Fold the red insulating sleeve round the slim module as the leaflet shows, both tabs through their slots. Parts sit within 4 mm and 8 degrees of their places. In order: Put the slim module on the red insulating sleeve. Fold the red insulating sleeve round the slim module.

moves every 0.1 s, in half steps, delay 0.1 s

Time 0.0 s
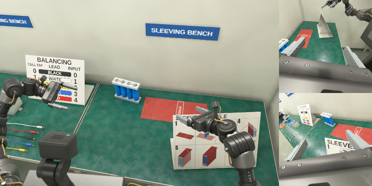C546 R537709423444534575583521553110e584727324 L401708450595524480476517405110e306723416

hold
R500496500 L500496500
R500486500e500486500 L500486500e500486500
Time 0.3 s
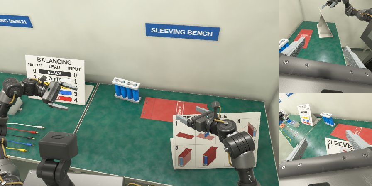C546 R537709423444534575583521553110e584727324 L401708450595524480476517405110e306723416

R500472500e500474500 L500472500e500472500
R500460498e500460500 L500460498e500462500
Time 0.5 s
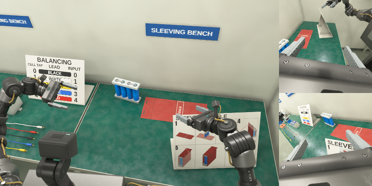C546 R537707423444534575582521553110e584726324 L401706450595524480476517405110e306722416

R500452498e500450498 L500452498e500454500
R500444500e502442498 L500444500e502448502
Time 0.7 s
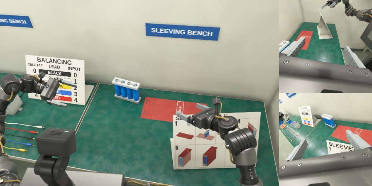C546 R537702423444534575583521553110e584722324 L401701450595524480476517405110e306718416

R500452500e500452500 L498452500e500454502
R500458500e500460500 L500460500e500460500
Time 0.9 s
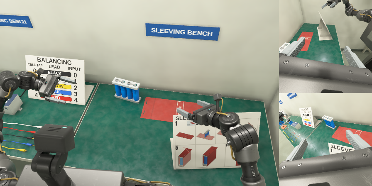C546 R537696423444534575583520553110e584715324 L401695450595524480476517405110e307713416

R500464500e500464500 L500464500e500462500
R500458500e500458500 L500458500e500458500
